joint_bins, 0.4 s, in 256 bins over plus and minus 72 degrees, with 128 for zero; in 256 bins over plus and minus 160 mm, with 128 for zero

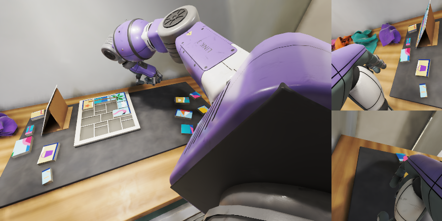R joints -39 131 47 56 88 -101 156, 516 -554 69, 10 -23 -97, -87 -49 3, 31, tips 16 15 108, 16 78 108, 6 44 74, -10 40 66. L joints 121 14 -64 113 57 -115 82, 483 -32 206, 0 0 -100, -100 0 0, 96, tips 15 12 123, 21 -106 124, 4 -106 125, -13 -107 122. Torso joints 313. Base. Head -61 40. Camera 157 -75 404, 38 -67 -64, -87 -49 0

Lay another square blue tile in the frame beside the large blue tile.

128 128 128 128 128 128 128 83 128 128 128 128 128 128 128 128 128 128 128 128 128 127 128 128 128 128 128 255 128 128 128 128 128 128 128 128 128 128 128 128 128 171 174 107 128 128
